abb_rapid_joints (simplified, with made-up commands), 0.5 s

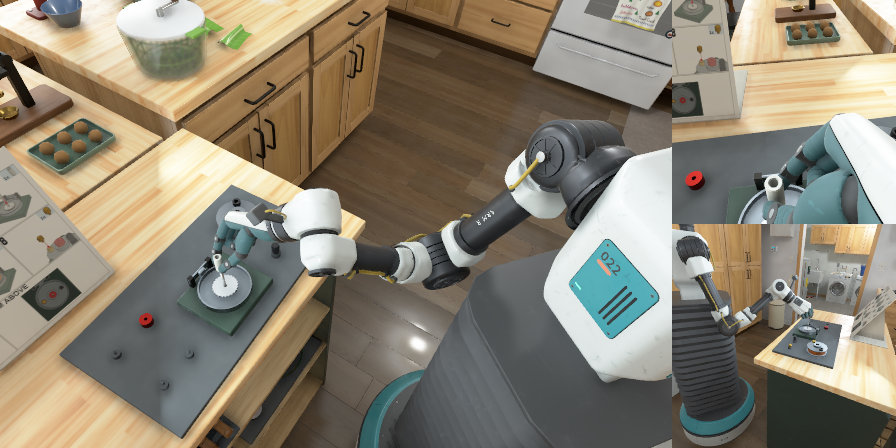R joints 13 11 116 -14 -81 82, 525 -336 124, 60 22 -77, 34 -94 0, 2, tips 15 34 125, 16 58 126, 7 45 63, -10 43 56, -22 42 51. Torso joints 365. Camera 505 149 798, -24 -59 -77, -95 31 6
MoveAbsJ [13.2,11.3,115.7,-13.9,-81.5,82.4], v10, fine, tool0;
g_MoveTo 2.1;
Set_thumb [15.3,34.3,124.5];
Set_index [15.8,57.9,125.6];
Set_middle [6.6,44.9,62.9];
Set_ring [-10.0,43.0,55.7];
Set_little [-21.9,42.0,51.1];
Set_torso [364.6];

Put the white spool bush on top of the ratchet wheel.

MoveAbsJ [12.1,11.2,114.8,-14.3,-79.6,83.0], v30, fine, tool0;
g_MoveTo 0.0;
Set_thumb [16.1,47.3,120.3];
Set_index [17.9,45.1,121.0];
Set_middle [6.5,44.4,63.0];
Set_ring [-10.3,42.5,55.8];
Set_little [-21.1,41.2,51.0];
